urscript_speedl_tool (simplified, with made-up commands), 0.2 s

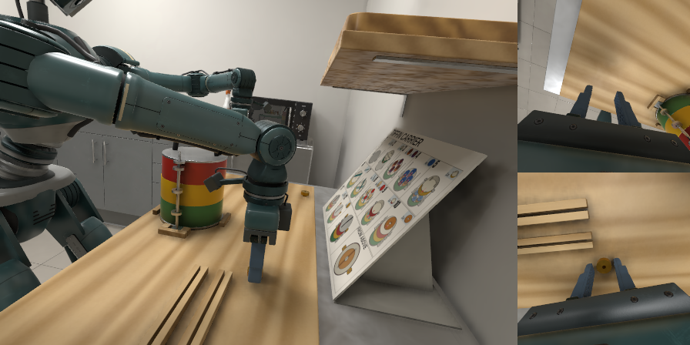R 25 273 419, 0 100 1, 4 -1 100, 36. L -51 164 926, 0 100 0, -1 0 -100, 41. Base. Camera 1127, 3 26 97, 99 -11 0

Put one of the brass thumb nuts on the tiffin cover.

right: speedl(in_tool([0.000, -0.001, 0.025, 0.00, 0.00, 0.00]), a=5)
right: rq_move(171)
left: speedl(in_tool([0.000, 0.000, 0.000, 0.00, 0.00, 0.00]), a=5)
left: rq_move(160)
set_base([0.000, 0.000, 0.00])
